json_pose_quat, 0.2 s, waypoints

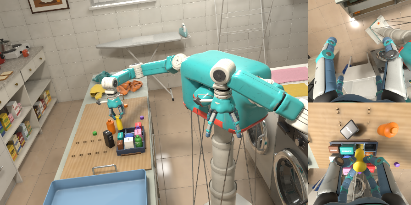R 441 -402 190, -1 1 -100, -97 -25 1, 26, tips 0 -19 123, 20 0 123, 0 20 123, -20 0 122. L 328 321 422, 0 0 -100, 0 -100 0, 126, tips 0 73 123, 73 0 123, 0 -73 123, -73 0 123. Base. Camera 935 913 996, -44 -76 -47, -83 55 -12
{"right": {"position": [0.441, -0.402, 0.190], "rotation": [0.002, -0.791, 0.612, 0.009], "gripper": 0.026, "thumb": [0.000, -0.019, 0.123], "index": [0.020, 0.000, 0.123], "middle": [0.000, 0.020, 0.123], "ring": [-0.020, 0.000, 0.122]}, "left": {"position": [0.328, 0.321, 0.422], "rotation": [0.000, 1.000, 0.000, -0.001], "gripper": 0.126, "thumb": [0.000, 0.073, 0.123], "index": [0.073, 0.000, 0.123], "middle": [0.000, -0.073, 0.123], "ring": [-0.073, 0.000, 0.123]}, "base": [0.000, 0.000, 0.000]}

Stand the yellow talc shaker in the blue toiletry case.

{"right": {"position": [0.440, -0.402, 0.187], "rotation": [0.001, -0.791, 0.612, 0.004], "gripper": 0.011, "thumb": [0.000, -0.009, 0.119], "index": [0.006, 0.000, 0.117], "middle": [0.001, 0.005, 0.116], "ring": [-0.008, 0.000, 0.117]}, "left": {"position": [0.327, 0.321, 0.422]}}
